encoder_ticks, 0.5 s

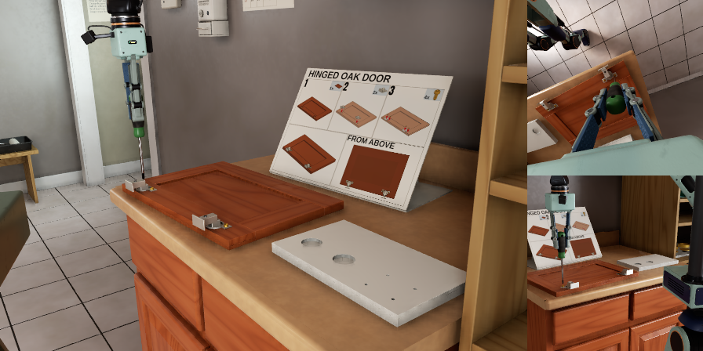R joints -65 33 0 76 -1 71 52, 275 508 200, 1 -2 -100, -23 97 -2, 31. Torso joints 407. Base. Camera 319 -657 378, 20 93 -29, 98 -22 -3
1314,2427,2052,2914,2035,2861,2635,31,407,0,0,2048

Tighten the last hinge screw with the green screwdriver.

1417,2433,2211,2919,1943,2862,1948,22,407,0,0,2048
